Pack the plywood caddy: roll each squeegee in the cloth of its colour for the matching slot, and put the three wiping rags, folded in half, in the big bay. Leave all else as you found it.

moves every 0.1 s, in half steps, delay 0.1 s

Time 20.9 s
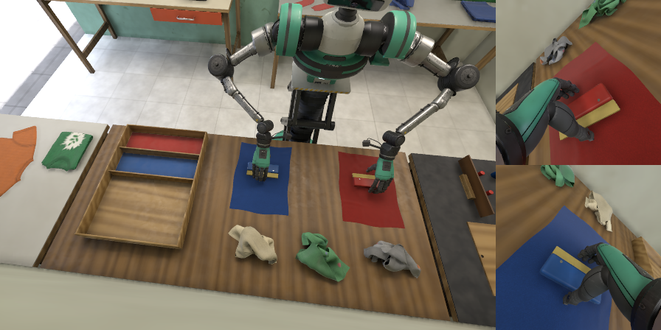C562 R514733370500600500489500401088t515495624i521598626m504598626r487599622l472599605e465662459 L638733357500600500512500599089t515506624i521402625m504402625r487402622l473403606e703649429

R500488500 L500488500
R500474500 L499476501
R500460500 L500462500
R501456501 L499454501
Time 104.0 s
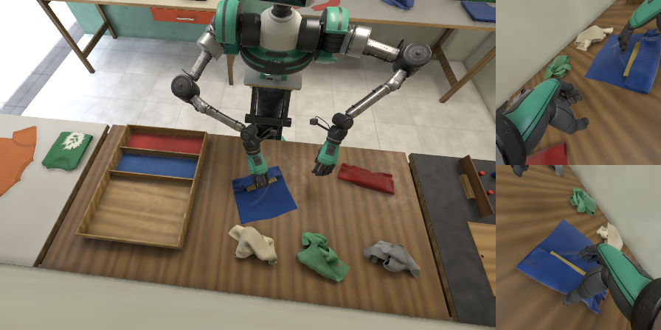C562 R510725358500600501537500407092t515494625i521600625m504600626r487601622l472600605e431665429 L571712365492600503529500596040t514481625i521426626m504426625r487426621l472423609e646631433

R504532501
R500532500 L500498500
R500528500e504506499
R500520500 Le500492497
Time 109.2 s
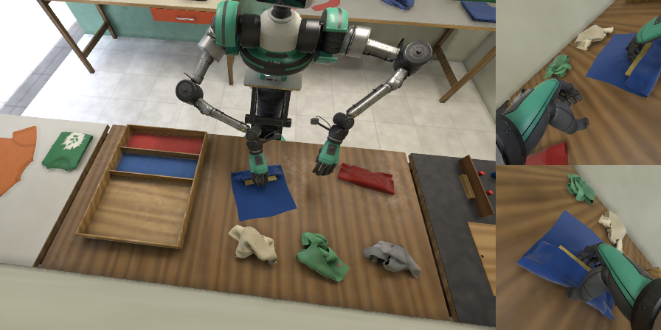C562 R511733364500600500522500402065t515509624i521589625m504589625r488588622l472585610e433671431 L571712365492600503529499596040t514481625i521426626m504426625r487426621l472423609e646630433

R503498517501516501500
R503498517501514501500
R504498518500514500500
R504498518500514500500
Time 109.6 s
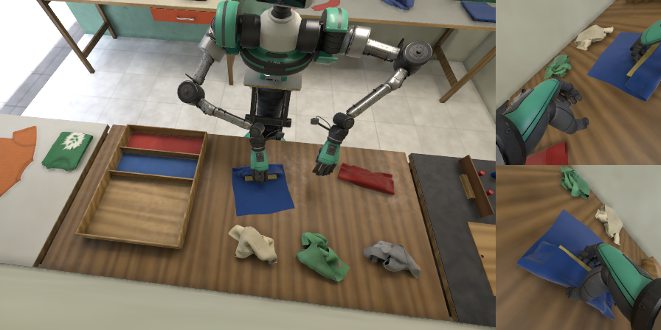C562 R512733367500600500511500401065t515509624i521589625m504589625r488588622l472585610e434674432 L571712365492600503529499596040t514481625i521426626m504426625r487426621l472423609e646630433

R506498520500514500500e509504503
R504498518500514500500e509504503
R503500520500514500500e509506503
R503502520501512501500
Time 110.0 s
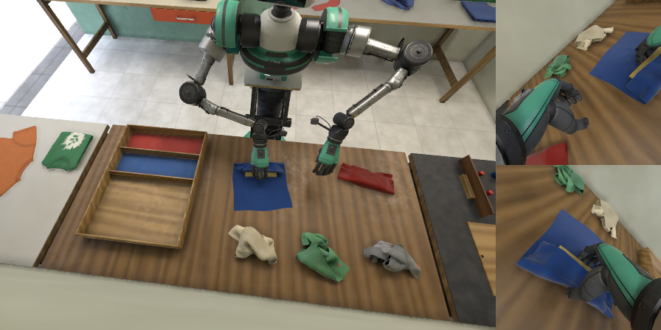C562 R513733371501600500501500400065t515509624i521589625m504589625r488588622l472585610e435675433 L571712365492600503529499596040t514481625i521426626m504426625r487426621l472423609e646630433

R504502516
R503502511500504500500
R500502506500504500500
hold
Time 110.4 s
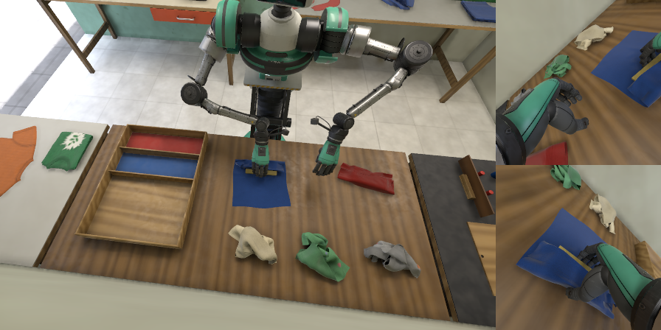C562 R514733374500600500496500400065t516509624i521589625m504589625r488588622l472585610e436676433 L571712365492600503529499596040t514481625i521426626m504426625r487426621l472423609e646630433

R500498500
hold
Rr500497500
R500500500500504500500t500516499i500491500m500496500r500499500l500502500
R501500501500506500500t500502500i500499500m500501500r500503500l500507499
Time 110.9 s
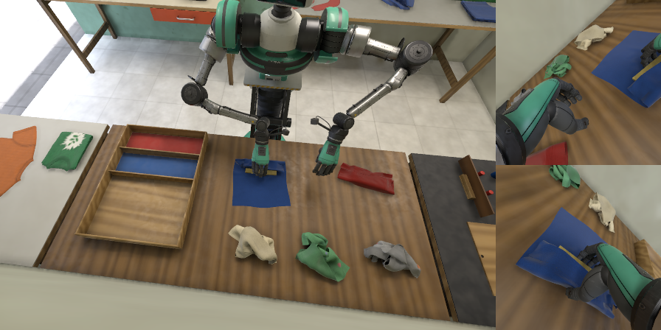C562 R514733374500600500494500400065t516509624i521589625m504589625r488588622l472586610e437676433 L571712365492600503529499596040t514481625i521426626m504426625r487426621l472423609e646630433

R501498504503506500500t499492500i500504500m500504500r500505500l500508498
R500496506506502500500t500491500i500504500m500505500r500506500l501505499
R499494501514500500500t500490500i500504500r500504500l500504499
R499490496523500500500t500496500i500502500r500501500
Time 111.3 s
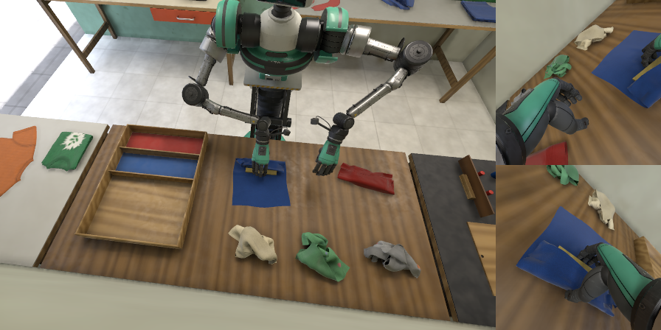C562 R514733375500600505492505400078t515501625i521593625m504593625r487594622l473593608e437676433 L571712365492600503529499596040t514481625i521426626m504426625r487426621l472423609e646630433

R498488493530500498500
R500488494531500497500t500501500
R501492496520500497500t500501500i500499500
Rm500499500
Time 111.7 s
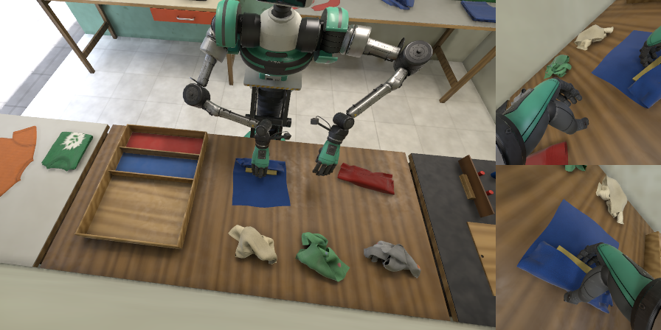C562 R514731374502597524492524403079t515500625i521594625m504594625r487594622l472595607e440675429 L571712365492600503529499596040t514481625i521426626m504426625r487426621l472423609e646630433

hold
hold
R499498499504500501500t500505500i500495500m500495500r500495500l500489502
R499498496508500500500t500510500i500489500m500490500r500489500
R500498492508500500500t500511500i500501500m500488500r500488500l500491501
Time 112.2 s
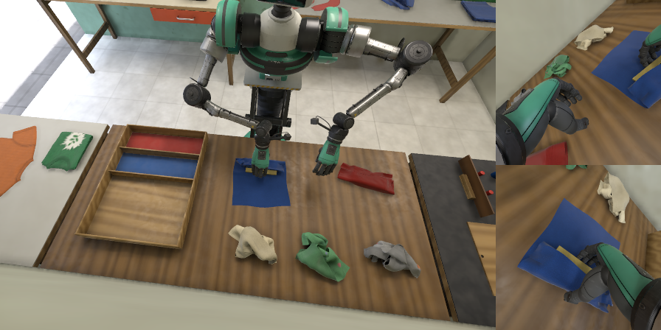C562 R514731374502597526492526404074t515502625i521591625m504591625r488591622l472589609e440674429 L571712365492600503529499596040t514481625i521426626m504426625r487426621l472423609e646630433

R500500492507500498500t500511500i500504500m500490500r500494500l500495500
R498500493506500500500t500501500i500499500m500502500l500501500
R498500493504500499500t500506500i500490500m501502499
R498498493503500500500t501517498i500482499m501497499r500497500l500499500
